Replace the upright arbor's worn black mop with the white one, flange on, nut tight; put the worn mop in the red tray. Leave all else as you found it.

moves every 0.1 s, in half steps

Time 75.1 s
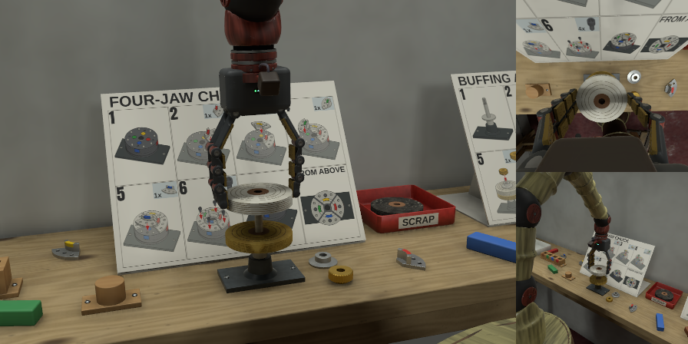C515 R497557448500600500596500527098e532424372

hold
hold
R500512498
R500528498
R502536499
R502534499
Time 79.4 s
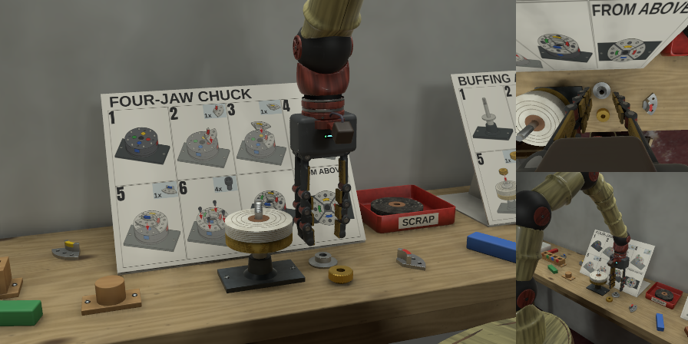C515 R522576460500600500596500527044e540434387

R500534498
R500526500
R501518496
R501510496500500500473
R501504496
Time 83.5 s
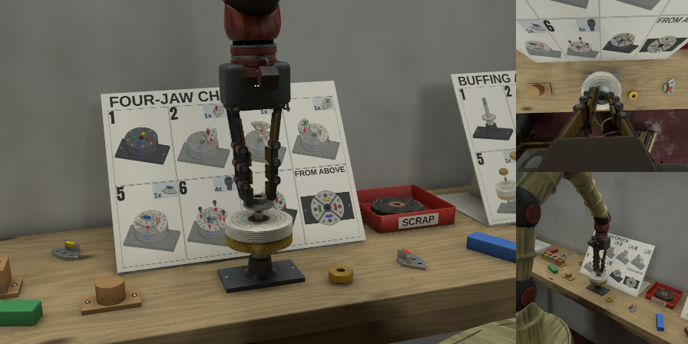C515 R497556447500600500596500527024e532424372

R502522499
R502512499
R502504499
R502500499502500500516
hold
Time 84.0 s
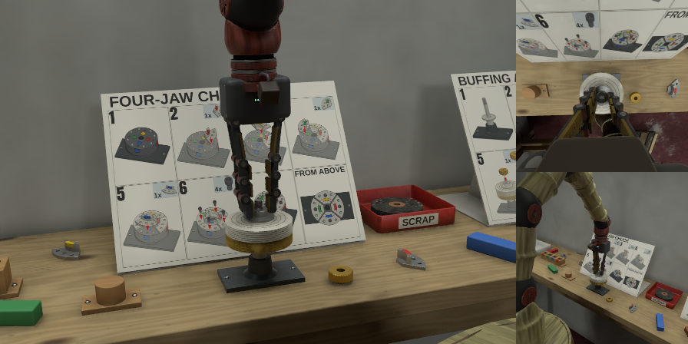C515 R497560448500600500596500527024e532425373

R500498498
hold
R502498499
R502498499
hold
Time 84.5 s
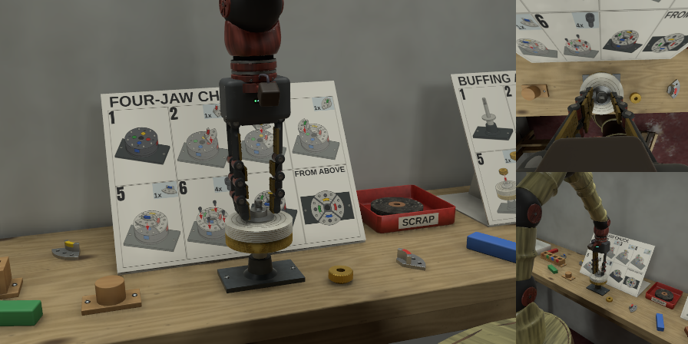C515 R497560448500600500596499527037e531425373

hold
hold
hold
R502474499
R502454499
R511452498
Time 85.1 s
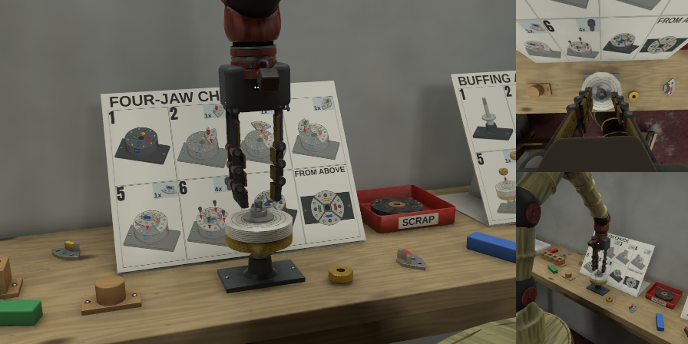C515 R497556448500600501596500527040e533423371

R524466493498500500514
R549482493
R572492492
R589498488
R594504485
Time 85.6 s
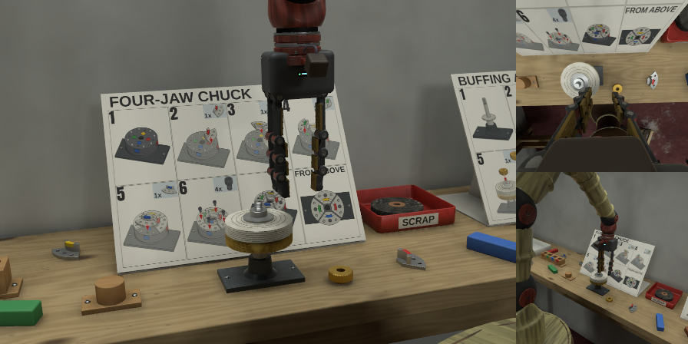C515 R515552445500600500596500527045e540419367

R582518484500500500500
R562538488
R538562495
R519580496
R507576496
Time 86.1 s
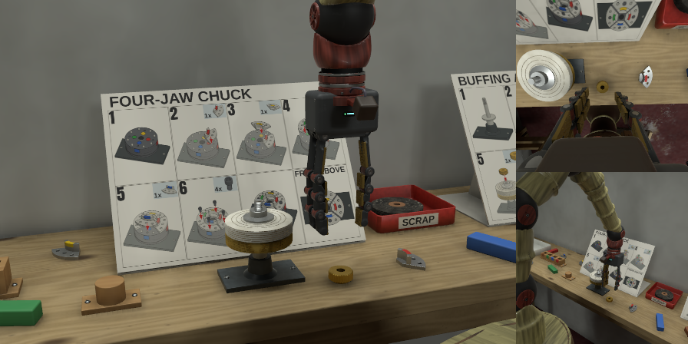C515 R527567444500600499596500527054e544423372

R503562497
R501538496
R501520496
R499506496
R499502498
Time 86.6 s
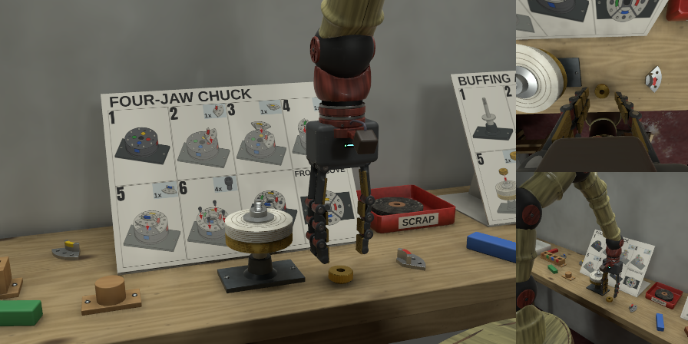C515 R527576443500600500596500527054e543428377

hold
hold
hold
R500512498
R500528500500500500492
R500534500
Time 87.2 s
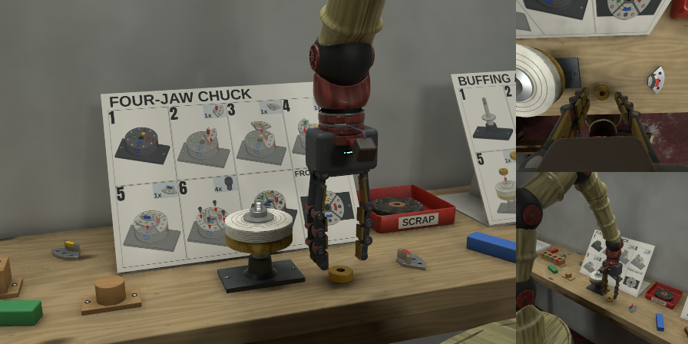C515 R527578443500600500596500527054e542430379

R500528500
R501520496
R501510496502500500475
R501502496
R500500498
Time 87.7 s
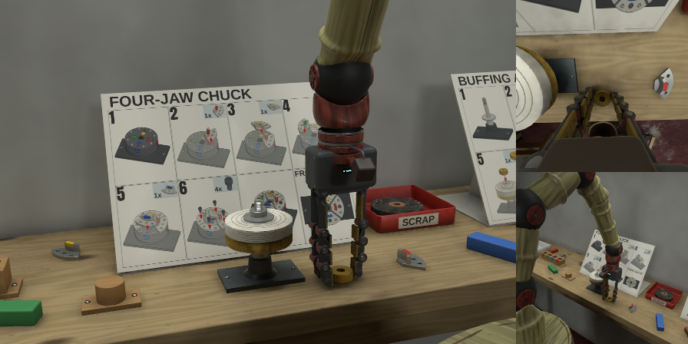C515 R527585444500600500596500527040e542432382

hold
hold
R500476498
R500448498
R500418500
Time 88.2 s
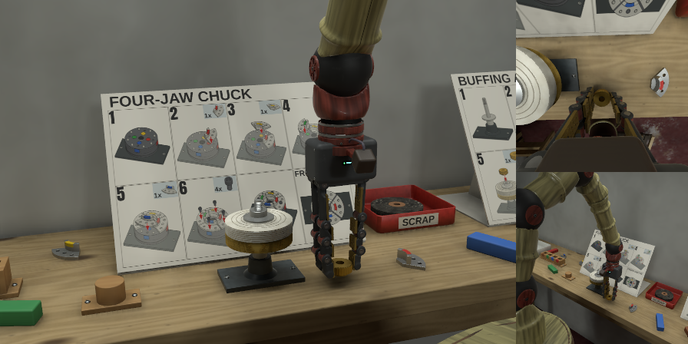C515 R527582444500600500596500527034e542430379

R500402498
R500394498
R499398498
R487414503
R470434503
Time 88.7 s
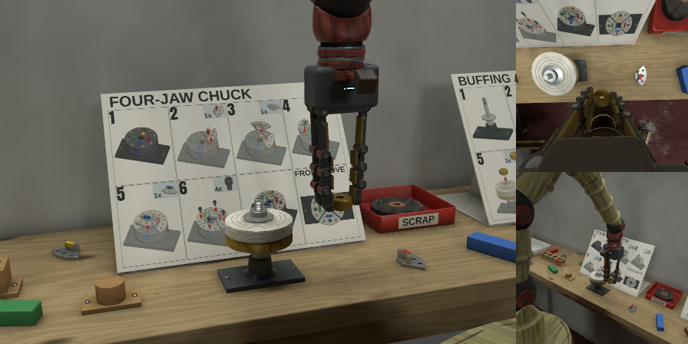C515 R526555444500600501596500527034e545418366

R447460506
R426478509
R411490510
R407496509
R424498507
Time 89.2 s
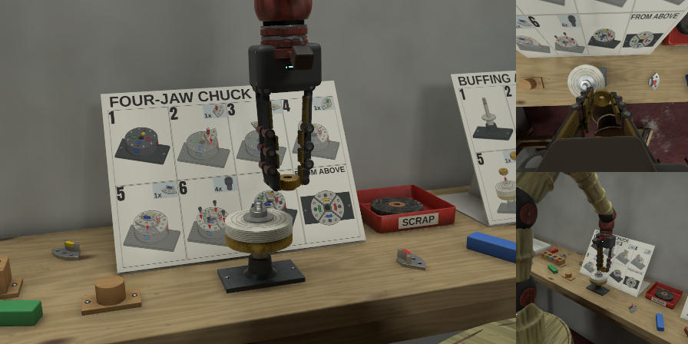C515 R506549446501600500596499527034e537420367

R445502506
R471506501
R490510500
R500508500
R502504499
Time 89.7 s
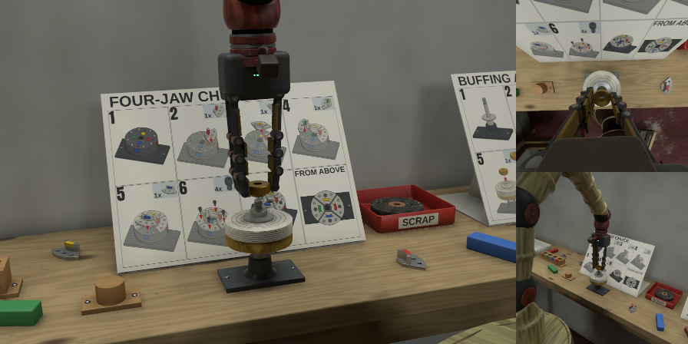C515 R497552447500600500596500527034e533422370

hold
hold
hold
R502502500
R502506500
R502508499
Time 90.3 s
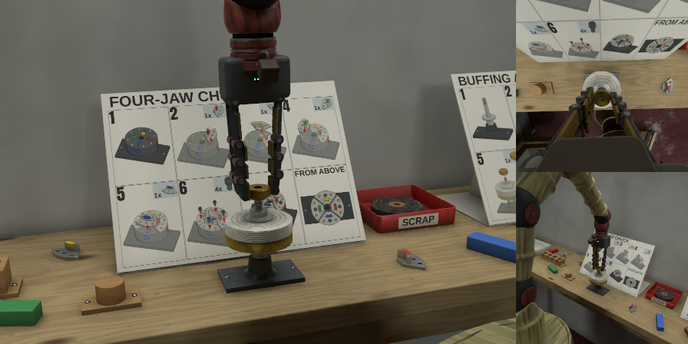C515 R497553448500600500596500527034e533423371

R502508499
R502508499
R502506499
hold
hold
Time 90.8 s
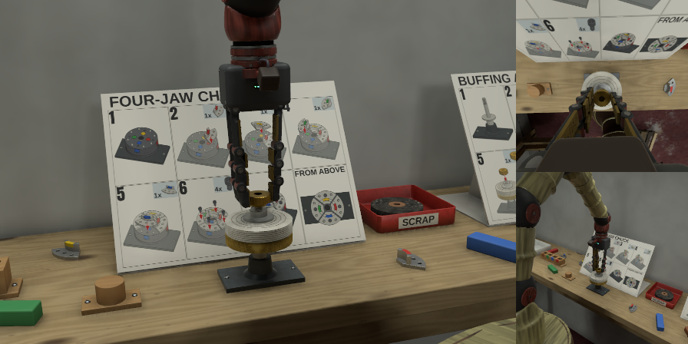C515 R497556447500600500596500527034e532423372

R502500499500544500500
R502500499500588500500
R502500500500604500500
R502500500500604500500
R500500500500604500500
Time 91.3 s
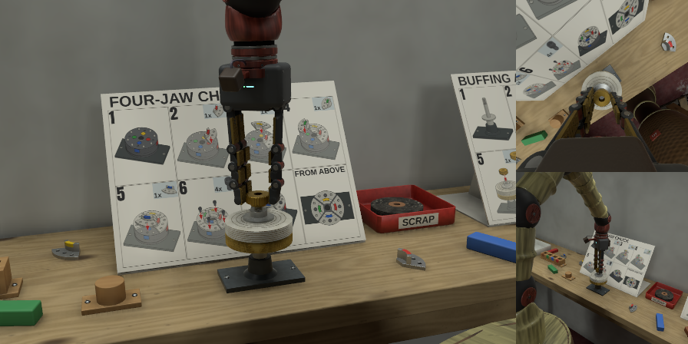C515 R497556447500600500594500467034e533424372

R500500500500606498500
R500500500500606498500
R500500500500604498500
R500500500500604498500
R500500502502606500500
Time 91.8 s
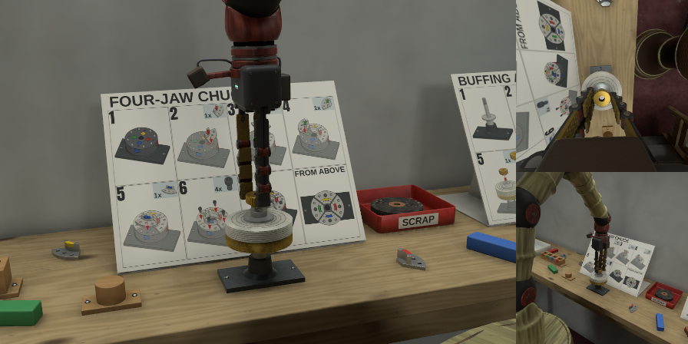C515 R498556447500600500525500403034e532424372

R500500502502606500500
R500500502502606500500
R500500502502604500500
R501502502502598500510
R501502502502566499509
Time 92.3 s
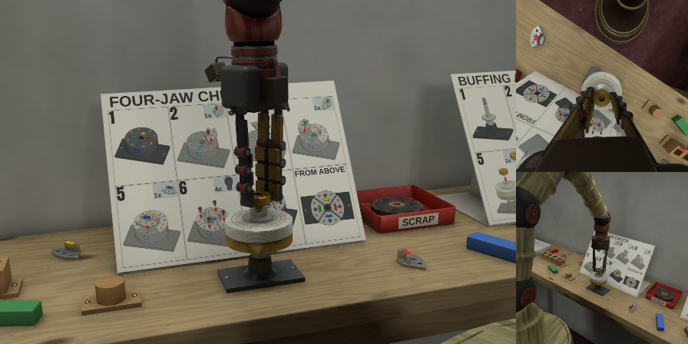C515 R497556447500600500434500425034e532424372

R501502502500528498500
R501502502500508500500
hold
hold
R503494497502500500500
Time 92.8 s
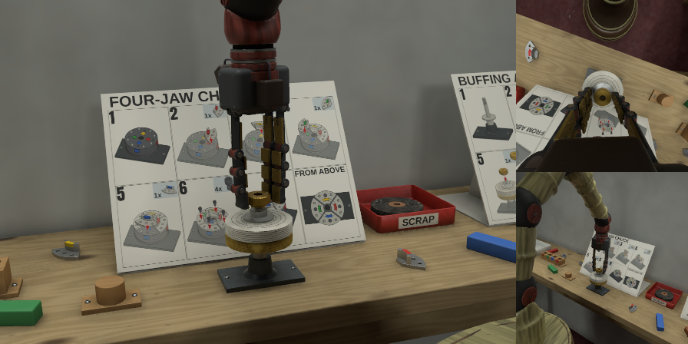C515 R497557448500600499419500441043e532424372

hold
hold
hold
R502496499500454500500
R502496499500408500500
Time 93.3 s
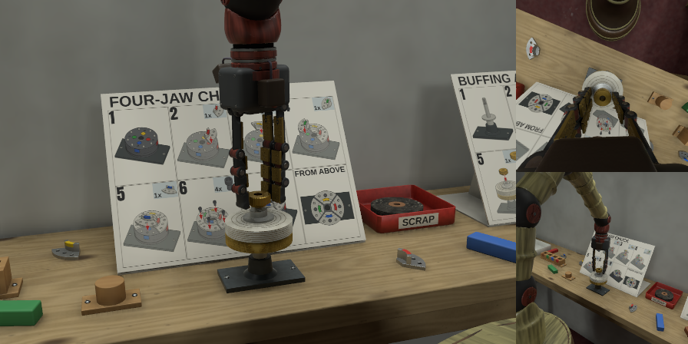C515 R497556448500600500428500431043e532424372

R500496498500390500500
R500496498500390502500
R502498499500390502500
R502498499500390500500
R502496499500390500500
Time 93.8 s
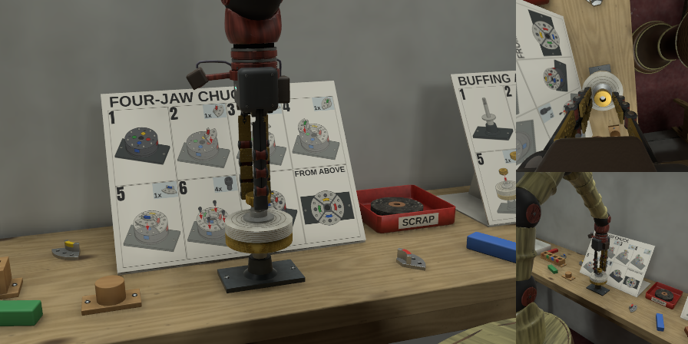C515 R497556448500600500523500403043e532424372

R502496499500390500500
R502496499500390500500
R501498496500390500500
R500498498498390500500
R502498499498390500500
